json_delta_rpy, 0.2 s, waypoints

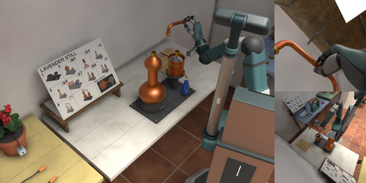R 387 485 455, 48 86 16, 5 -20 98, 13, tips 14 30 124, 21 57 125, 4 58 125. Base. Camera -1109 94 1264, 68 32 -66, 42 -91 0

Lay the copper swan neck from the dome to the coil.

{"arm": {"position": {"x": 1.3, "y": -0.4, "z": 0.1}, "rotation": {"roll": 0.0, "pitch": 0.0, "yaw": 0.1}, "grip": 0.00, "thumb": {"thumb_x": 1.2, "thumb_y": 21.1, "thumb_z": -7.0}, "index": {"index_x": -1.1, "index_y": -11.6, "index_z": -4.6}, "middle": {"middle_x": 0.6, "middle_y": -6.2, "middle_z": -2.8}}, "base": {"forward": -43.5, "left": -0.9, "turn_left": 2.6}}
